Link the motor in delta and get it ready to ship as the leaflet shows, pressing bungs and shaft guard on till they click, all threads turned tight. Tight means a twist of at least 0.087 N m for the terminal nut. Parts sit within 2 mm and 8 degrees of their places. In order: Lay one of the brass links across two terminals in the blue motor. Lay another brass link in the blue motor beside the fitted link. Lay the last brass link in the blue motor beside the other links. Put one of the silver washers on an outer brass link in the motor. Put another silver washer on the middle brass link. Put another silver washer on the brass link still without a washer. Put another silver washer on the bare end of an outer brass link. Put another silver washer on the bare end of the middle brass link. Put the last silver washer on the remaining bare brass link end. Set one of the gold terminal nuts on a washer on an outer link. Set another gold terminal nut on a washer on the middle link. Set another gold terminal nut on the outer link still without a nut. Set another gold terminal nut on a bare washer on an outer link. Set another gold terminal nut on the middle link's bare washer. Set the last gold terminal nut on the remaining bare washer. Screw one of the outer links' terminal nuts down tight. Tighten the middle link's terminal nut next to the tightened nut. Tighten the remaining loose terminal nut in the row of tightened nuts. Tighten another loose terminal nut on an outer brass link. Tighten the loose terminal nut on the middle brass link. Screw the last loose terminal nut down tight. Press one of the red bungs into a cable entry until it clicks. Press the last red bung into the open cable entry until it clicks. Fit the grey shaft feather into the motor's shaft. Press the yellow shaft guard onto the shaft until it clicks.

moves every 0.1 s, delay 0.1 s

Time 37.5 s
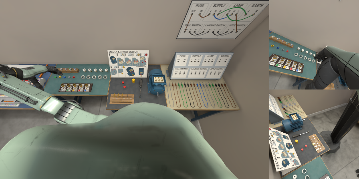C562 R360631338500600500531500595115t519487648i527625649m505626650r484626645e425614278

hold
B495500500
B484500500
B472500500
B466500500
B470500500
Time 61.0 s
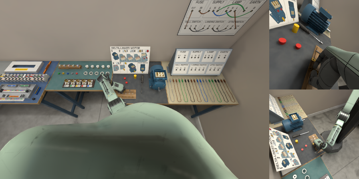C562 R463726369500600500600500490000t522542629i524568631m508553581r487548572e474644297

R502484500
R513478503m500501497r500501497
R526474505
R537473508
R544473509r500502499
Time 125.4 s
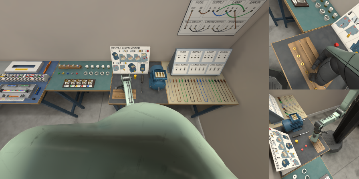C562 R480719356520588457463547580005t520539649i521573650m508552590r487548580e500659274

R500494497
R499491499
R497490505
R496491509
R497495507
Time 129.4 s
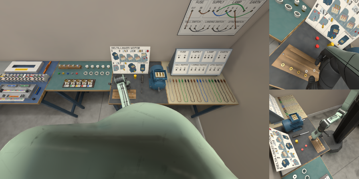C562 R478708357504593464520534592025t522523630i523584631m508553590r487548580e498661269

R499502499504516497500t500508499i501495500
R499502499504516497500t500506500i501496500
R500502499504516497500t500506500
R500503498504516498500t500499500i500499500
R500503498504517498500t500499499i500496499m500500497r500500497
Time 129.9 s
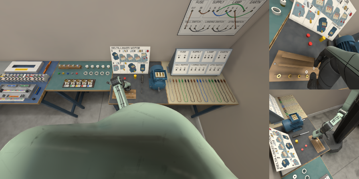C562 R478710357499596471550525583010t522535629i524575631m508553590r487548580e497661267

R499504498504517497500t500500499i500499500m499500500r499500500
R499505499504516497500t500504500
R499505499503516497500t500504500m500500501r500500501
R499505499503517497500t500499500i500500499
R499506499504517497500t500501499i500497498m501500498r500500498
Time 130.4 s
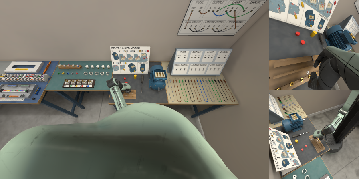C562 R477712356496598480575517564008t522536629i524574631m508552589r486548580e495661267

R499507498504517497500t500502500i499500500m500500501r500499500
R500507498504517497500t500501500i500499500m499500500r500500499
R499507498504517497500t500502500i500499500m500500497r500501497
R499508498504517498500t500501500i500501500m500500501r500500501
R499508498504517498500m500500501r500500502
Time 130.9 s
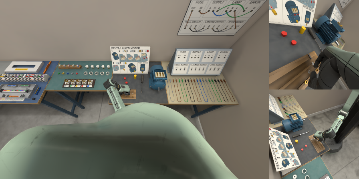C562 R477716356496599489593508537006t522537628i524572630m508552587r486549577e492660270

R499508499504517497500
R499507499504516497500
R499508498504515497500
R499509499504514498500
R501510499502510499500
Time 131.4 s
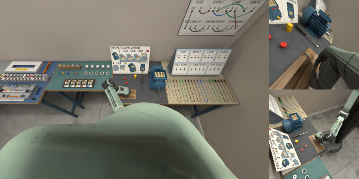C562 R476721355499600498600501507006t522538628i524574630m508552589r486549580e489658274

R502511499501505499500
R502507500
hold
hold
R500500500
R501501500
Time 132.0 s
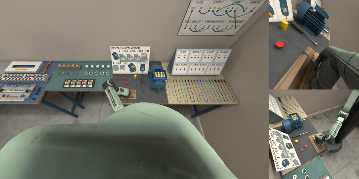C562 R477724355500600500600500500006t522538628i524574630m508552589r486549580e488657276

R503504500
R506507500
R505508500
R503506500
R501503500
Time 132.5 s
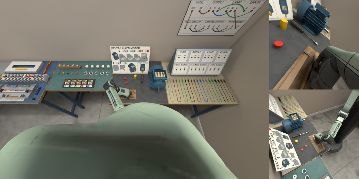C562 R479727355500600500600500500006t522538628i524574630m508552589r486549580e488657276

R500501500
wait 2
Rt500503500i500497500
Rt500505500i500496500
Ri500495500
Ri501495500
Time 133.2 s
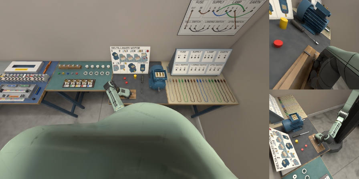C562 R479728355500600500600500500003t522540628i524572630m508552589r486549580e488657276

Rt500502500i501495500
Rt500502500i501495500
Rt500499500i500499500
Rt500501498i500498498m500500498r500500498
Rt500502498m500500496r500500496
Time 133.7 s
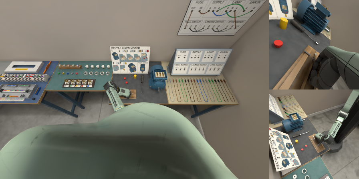C562 R479728355500600500600500500000t522542629i525567631m508552589r486549580e488657276

Rt500504499i500497499
Rm500500496r500500496
Rt501504499m500500496r500500497
Rr500500497
R500496500m500500497r500501497
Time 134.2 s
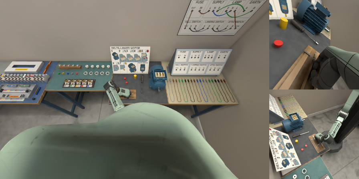C562 R479728355500600500600500500000t522542629i524567631m508552583r487549574e488657276

R500489500
R504482502500497500500
R511478505500492500500
R518478507499487500500
R523479509500484500500
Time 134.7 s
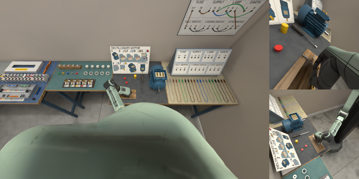C562 R481721356500600500600500506000t522543629i524567631m508552581r486550571e490658274

R524481510500482500500
R524481510500482500500
R524481510501482499500
R524481510501482499500
R524481510500482500500
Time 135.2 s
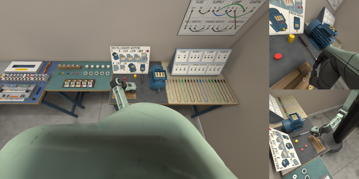C562 R494709362500600499592500538000t522543629i524567631m508552581r486550571e497661266

R524481510500482500500
R523481510501482500500
R524481510501482499500
R524481510501482499500
R524481510500482500500
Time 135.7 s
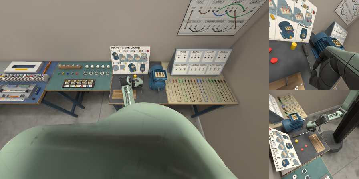C562 R507699367500600500574500568000t522543629i524567631m508552581r486550571e502662262

R524482510500482500500
R524482511501482500500
R524482511501482500500
R524482510500482500500
R524483510500482499500
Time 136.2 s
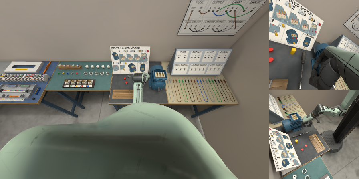C562 R521689373500600500546500589000t522543629i524567631m508552581r486550571e507662264

R524484510500482499500
R524485510500482500500
R524485510500482500500
R524487510500482500500
R524488510500482500500
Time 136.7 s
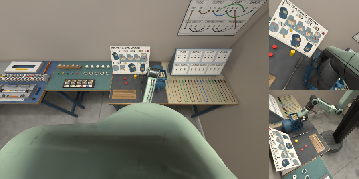C562 R534680379500600500512500599000t522543629i524567631m508552581r486550571e514659274

R525490511500482500500
R524493511500482500500
R524496510500482500500
R524498510500482500500
R523500509500483500500
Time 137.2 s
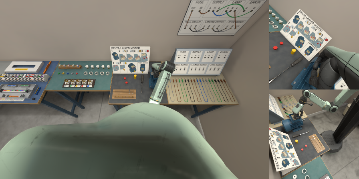C562 R547675385501600500477500597000t522543629i524567631m508552581r486550571e525653286

R520502508500485500500
R514505506500490500500
R507510503500495500500
R502511501
R500505500
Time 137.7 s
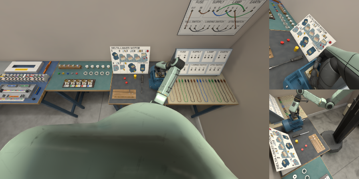C562 R556678388500600500455501589000t522543629i524567631m508552581r486550571e533647293

hold
hold
hold
R499501500
hold
R499502500
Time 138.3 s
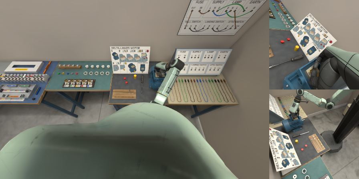C562 R556679389500600500455500589000t522543629i524567631m508552581r486550571e533647293

hold
hold
hold
hold
Rt500501500i501498499
Rt499500500i500499500
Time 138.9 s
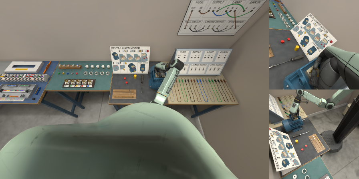C562 R556680389500600500455500589000t522543629i524567631m508552581r486550571e533648293

Rt500499500i500501500
hold
Rt501498500i500503500
Rt500497500i499505500m500500503r500499504
Rt500498500m500500507r500499506
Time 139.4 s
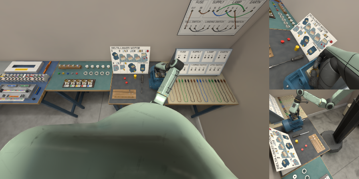C562 R556680389500600500455500589001t523541629i525569631m508552581r486550571e533648293

Rm500500507r500499506
Rm500500505r500500504
Ri500500499m500500503
Rt500501500r500500502
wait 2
R499492499500499500500t500498500i500502500
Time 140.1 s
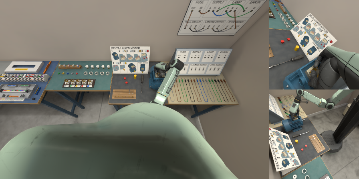C562 R556680389500600500455500589003t522540629i524573631m508552589r487548580e533648293

R495484498500498500500
R483487493500492500500i500501500
R470496487500486500500
R463505485500483500500
R462512484500482501500
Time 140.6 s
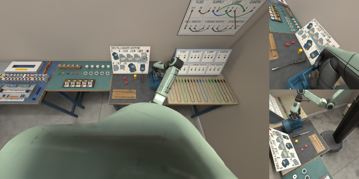C562 R549675385501600500445500583006t522538629i524575631m508552589r487548580e531648292

R462519484500481501500
R463525484499481501500
R463528484499482500500
R462529484500482500500
R462531483500482501500
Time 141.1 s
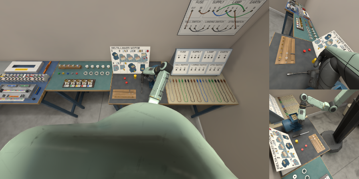C562 R528686377501600500419501559006t522538629i524574631m508552589r487548580e523653287

R462532484500482501500
R463533484499482500500
R463533484499483500500
R463533484500483501500
R464533484500483501500
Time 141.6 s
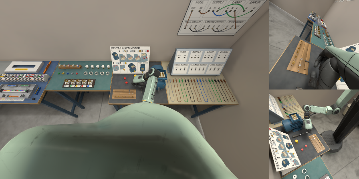C562 R507704368501600500404501528006t522538629i524574631m508552589r487548580e515657282

R466531485500484500500
R470528487500486500500
R480522492500491501500
R490516497500496501500
R497508500
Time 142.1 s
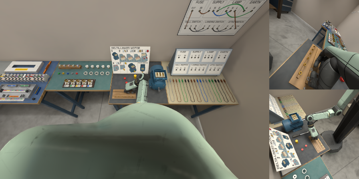C562 R490720360501600500400501502006t522538629i524574631m508552589r487548580e510657280

hold
hold
R500500500
hold
R497504500
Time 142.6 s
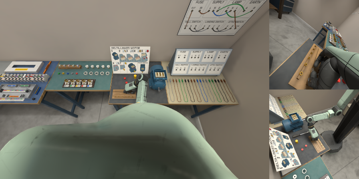C562 R489722360500600500400500501006t522538629i524574631m508552589r487548580e510657281

R494507500
R495508500
R497507500
hold
hold
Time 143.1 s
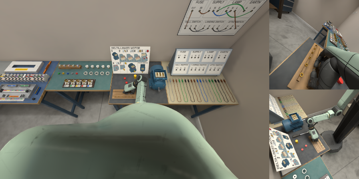C562 R487726360500600500400500501006t522538629i524574631m508552589r487548580e509657281

hold
Rt500503500i500498500
Rt500506500i500495500
hold
Ri501495500
Rt500502500i501495500
Rt500503500i501495500
